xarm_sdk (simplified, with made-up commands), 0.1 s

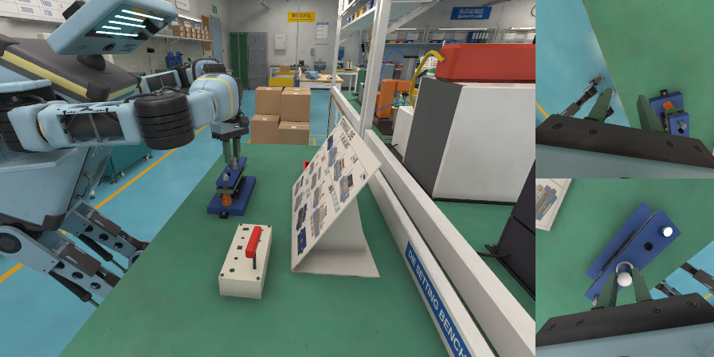R 511 -79 138, 0 1 -100, -77 -64 -1, 26. L 463 182 166, 0 -1 -100, 71 -71 1, 45. Base. Camera 506 -919 449, 13 90 -42, 99 -14 0
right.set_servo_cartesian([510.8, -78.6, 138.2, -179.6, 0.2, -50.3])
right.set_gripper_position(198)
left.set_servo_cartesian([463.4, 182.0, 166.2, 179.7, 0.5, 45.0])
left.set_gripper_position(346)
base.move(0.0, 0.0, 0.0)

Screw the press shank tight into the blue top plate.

right.set_servo_cartesian([511.5, -79.7, 139.2, -179.4, 0.2, -70.7])
right.set_gripper_position(101)
left.set_servo_cartesian([463.1, 181.7, 166.7, 179.6, 0.4, 45.0])
